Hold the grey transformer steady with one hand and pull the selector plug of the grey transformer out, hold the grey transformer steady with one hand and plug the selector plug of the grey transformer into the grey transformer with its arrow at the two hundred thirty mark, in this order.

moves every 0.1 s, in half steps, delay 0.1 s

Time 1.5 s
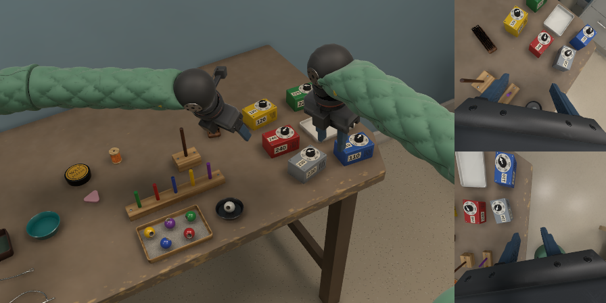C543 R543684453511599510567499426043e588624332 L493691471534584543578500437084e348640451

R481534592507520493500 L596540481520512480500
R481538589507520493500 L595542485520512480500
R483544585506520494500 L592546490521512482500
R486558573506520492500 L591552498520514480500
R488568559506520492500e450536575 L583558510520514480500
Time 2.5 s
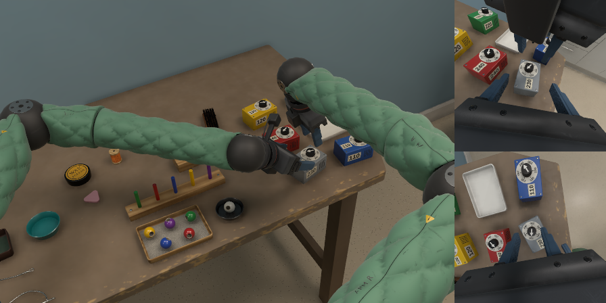C543 R539708481523597511545500411043e573632358 L528712471561559553566500425084e370661453

hold
hold
L499500499
hold
R497494497 L497496497
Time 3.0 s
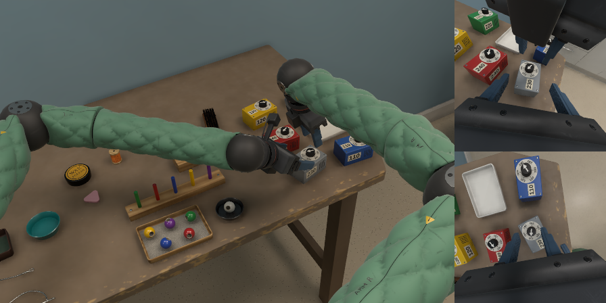C543 R539708481523597512545500411043e573633358 L528713471561559553566500425084e370662453

hold
R496494499
hold
hold
R499504499 L504518504
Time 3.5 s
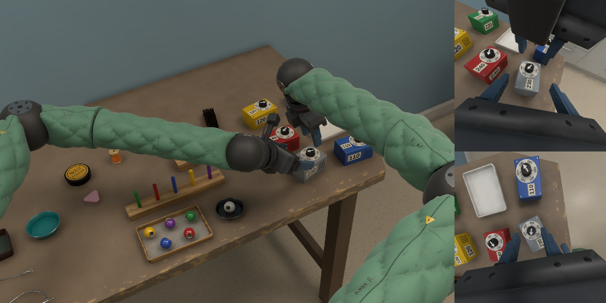C543 R538708481523597512545500411043e573632358 L528712471561559553566500425084e370662453

R499514499 L513540513
R497524500 L521554521
R497530500 L525550526
R497530500 L524542524501500501500
R497526497 L521530518
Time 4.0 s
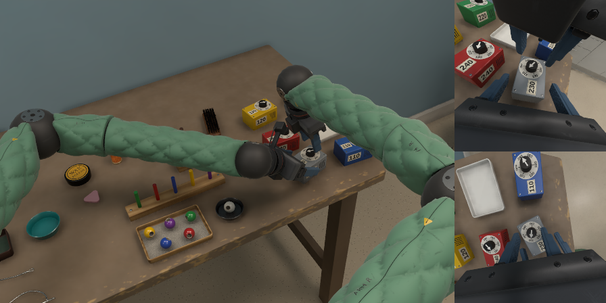C543 R538714482523597512545500411043e573636359 L534725477561559553566500425084e376669452

R497520497 L513514513
R497516497 L506506506501500499460
R497510500 L501500501501500499460
R497504500 L499498499500500500460
L499496499500500500460
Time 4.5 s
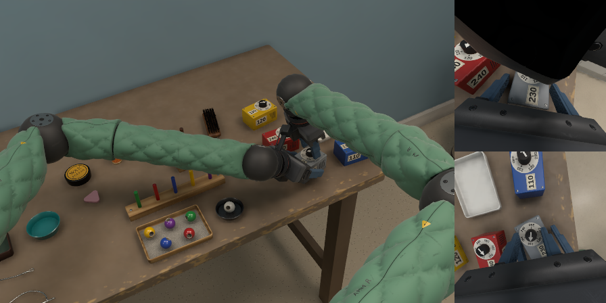C543 R538719482523597512545500411043e573638360 L536727479561559554566501425061e378671452

L497496500500500500460
R497496497500500500460 L499496499500500500490
R497496497500500500460 L497496500500500500490
R499496499500500500461 L499496499500500500490
hold
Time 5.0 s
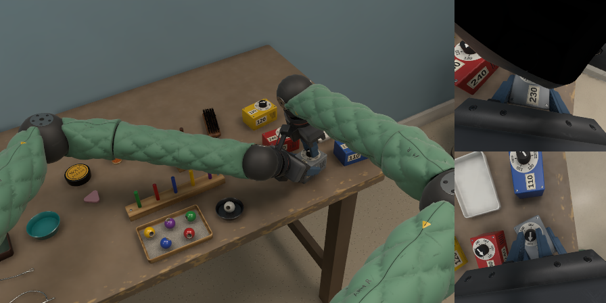C543 R538719481523597511545500411023e573638360 L536727479561559554566501425060e378670452

hold
L497496497
hold
hold
R497492500 L497502497
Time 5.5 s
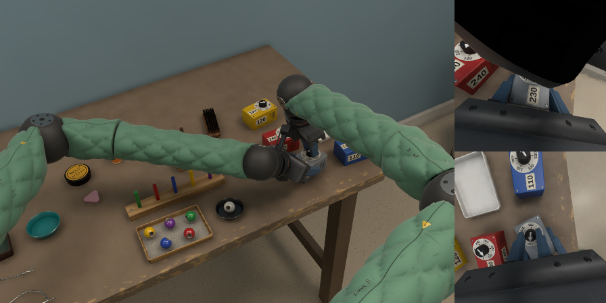C543 R538719481523597511545500411023e573638360 L536727479561559554566501425060e378671452

R497488500 L497508497
R497480500
R497468500
R497460500
R497458500501502499500 L497504497
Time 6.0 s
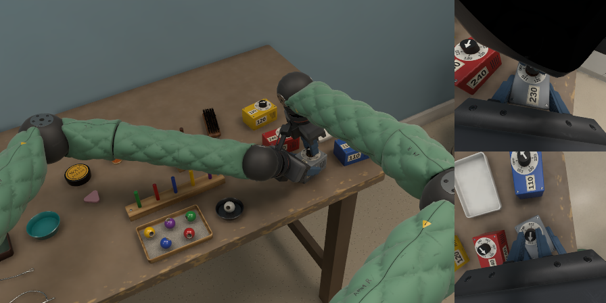C543 R538714482523597512545500411022e573636359 L536727479561559554566500425060e378671452

R497472497500518500500
R499476499500538500500
R499478499500562500500e465496535
R497480497499578499500
R496484496499586499500
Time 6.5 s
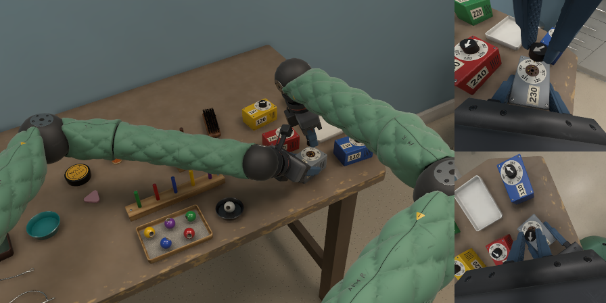C543 R538709482525597502506500400022e568633363 L536727479561559554566500425060e378671452

R497490494499586499500
R499492496500588500500
R499492496501588499500
R499496496501588499500e467518535
R496498496500586500500
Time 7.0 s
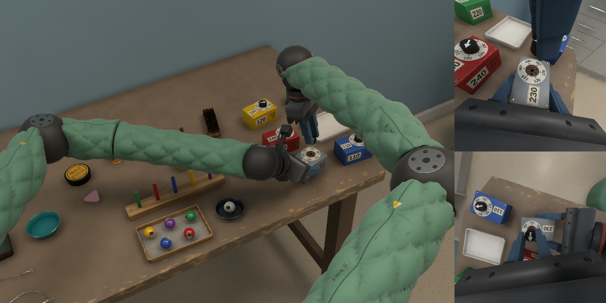C543 R538708481520597483434500425022e562634369 L536727479561559554566500425060e378671452

R497500497500588500500
R497504497500588500500
R496506499500588500500
R494508497500588500500
R494510497500586500500e493526513
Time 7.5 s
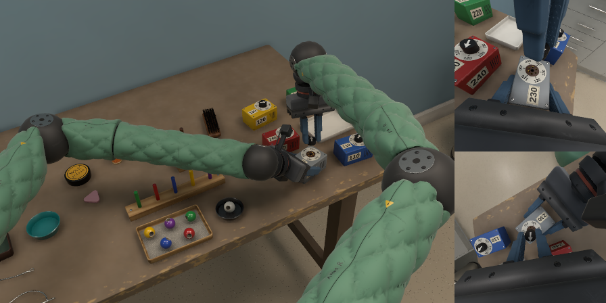C543 R538710481501597474400500494022e562638371 L536727479561559554566500425060e378671452

R497510497500586500500e497522508
R497510497500588500500
R497512500500588500500
R496512501500586500500
R494512500500584500500
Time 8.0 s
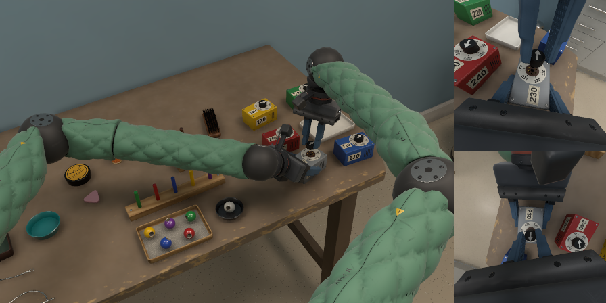C543 R537713481483596480425500566022e566640367 L536727479561559554566500425060e378671452

R497510497500570500500
R496504499500550500500
R499500499500528500500
R497498500
hold
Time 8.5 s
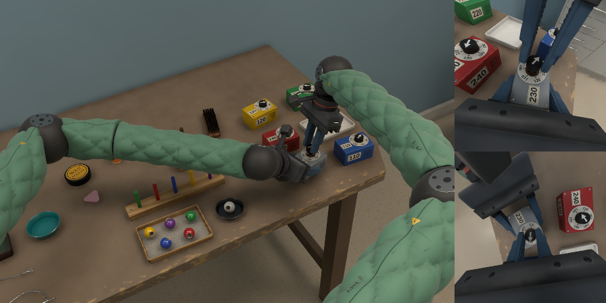C543 R537715481476596488455500589022e570640363 L536727479561559554566500425060e378671452

hold
hold
hold
R497496497
hold
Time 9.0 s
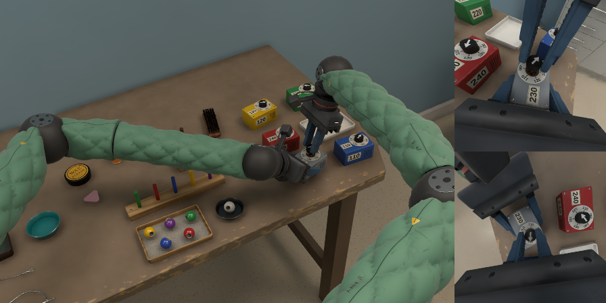C543 R537715481476596488455500589022e570640363 L536727479561559554566500425060e378671452

hold
hold
R499498499501500499500
R499500499503502497500
R500504497
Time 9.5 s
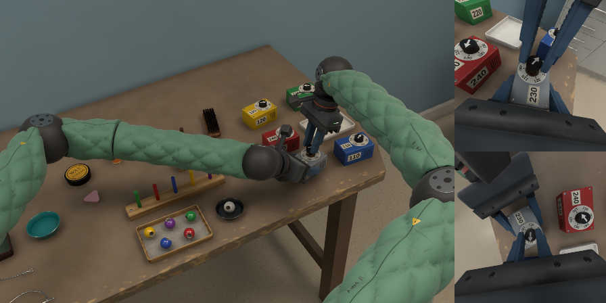C543 R537716481477597489455500589022e571640362 L536727479561559554566500425060e378671452

R500508497
R499514499
R496518499
R496520499
R496524499e483520523
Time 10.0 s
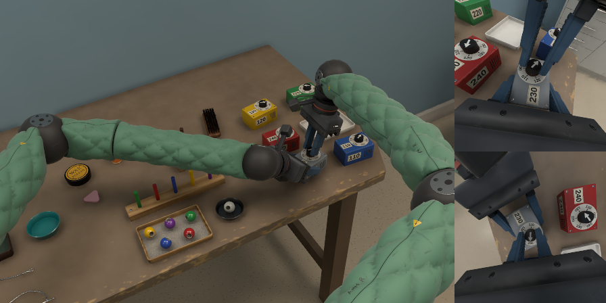C543 R537718481477597490456499590022e571641363 L536727479561559554566500425060e378671452

R497524497e484520521
R497518497
R497504497
R497496497
R497494497
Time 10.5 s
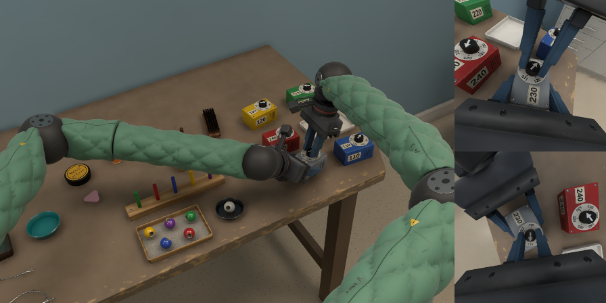C543 R537719481477597489456499590022e570641363 L536727479561559554566500425060e378671452

hold
hold
hold
R497494497499500499520 L499504499500500500524
hold
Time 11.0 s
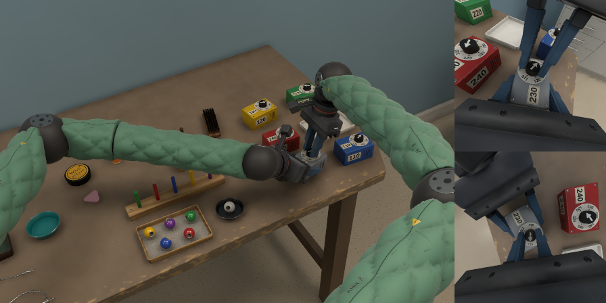C543 R537719481477597489456499590022e571640363 L536727479561559554566500425060e378671452

hold
hold
L497496500
hold
R496492499 L494494497
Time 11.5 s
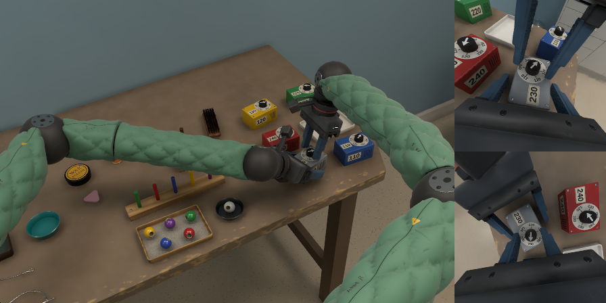C543 R537719481478597489456500590042e570640363 L536728479561559554566500425084e378671452

R497476500 L484482487
R499454499 L472466474
R497428497 L459444464
R497412497 L452426457
R496404499 L452414457
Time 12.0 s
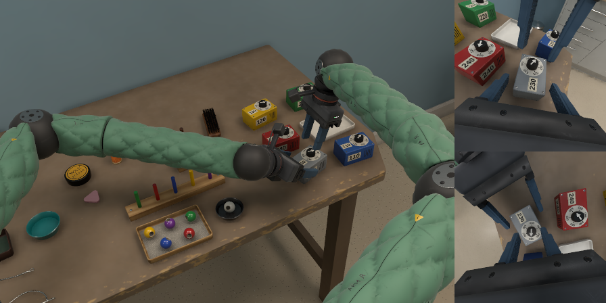C543 R537706481478597489456500590042e570634361 L529718472561559554566500425084e371666453

R499404499 L455414460
R499422499 L466426469
R499440499 L475444477e483470500
R497468500 L486468489e494484500
L493486496e500496500
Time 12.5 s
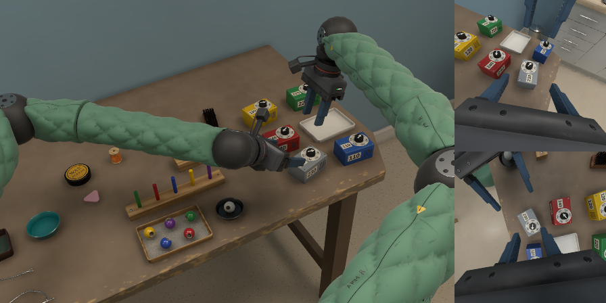C543 R537688481478597489456500590042e569626360 L521702465561559554566500425084e363655453

hold
hold
hold
hold
R499496496 L497496497
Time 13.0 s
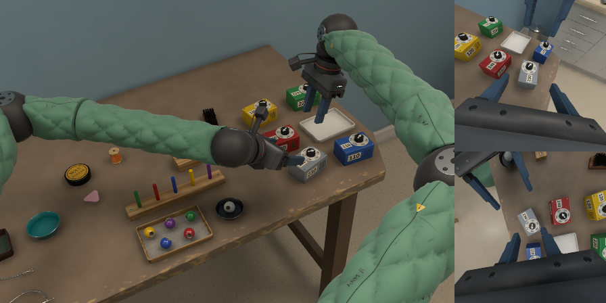C543 R537688481478597489456500590042e569627360 L521702465561559554566500425084e363655453

R499496496 L497494497
hold
hold
hold
hold
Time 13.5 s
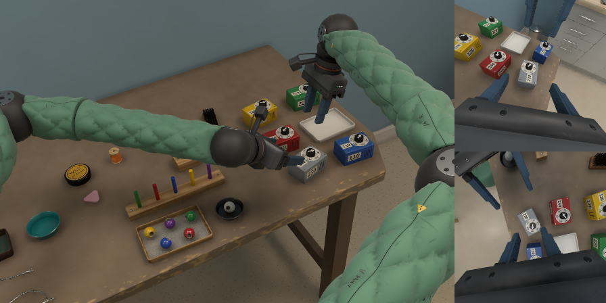C543 R537688480478597489456500590042e569627360 L521702465561559554566500425084e363655453

hold
hold
hold
hold
hold
